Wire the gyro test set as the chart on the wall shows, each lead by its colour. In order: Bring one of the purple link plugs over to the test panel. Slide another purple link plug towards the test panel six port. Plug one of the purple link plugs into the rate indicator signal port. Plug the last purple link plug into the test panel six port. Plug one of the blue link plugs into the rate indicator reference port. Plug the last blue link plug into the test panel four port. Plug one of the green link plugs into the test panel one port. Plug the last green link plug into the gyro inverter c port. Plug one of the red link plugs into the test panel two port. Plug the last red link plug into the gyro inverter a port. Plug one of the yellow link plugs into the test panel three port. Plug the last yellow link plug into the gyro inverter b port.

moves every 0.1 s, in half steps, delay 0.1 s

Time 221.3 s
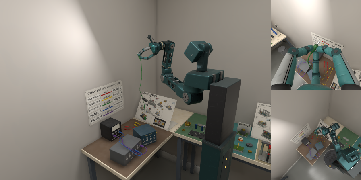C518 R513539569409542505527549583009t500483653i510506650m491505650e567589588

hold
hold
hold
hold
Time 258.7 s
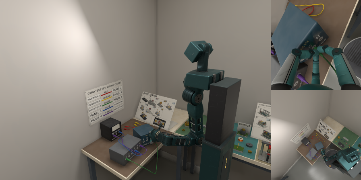C518 R529701537481572566551565444000t500501642i511506649m490506649e608686514

R489504512511500481500
R489504512514498478500i469482472
R489504512515498476500
R491504509513500477500m531482472
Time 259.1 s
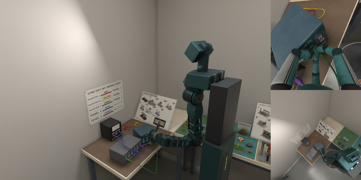C518 R528702538491568572561561449000t500501641i511506649m490506649e603687512

R491504509512500479500
R492502510509500484500
hold
R494502511
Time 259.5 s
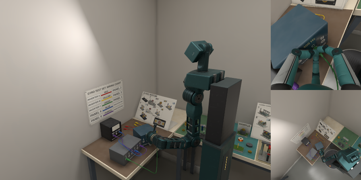C518 R528702538500564577568557453000t500501642i511506649m490506649e600687510

hold
R494502511501500498500
R497502505
R501500498
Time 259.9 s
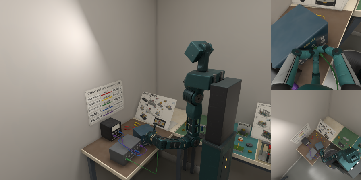C518 R528702538500563577568557454000t500501642i511506649m490506649e600687510

R504500497t500505497i472484477m528484477
Rt500495504i484491491m515491491
R503498495t500482509i502501501m498501501
R505498491t500481510i505503503m494503503
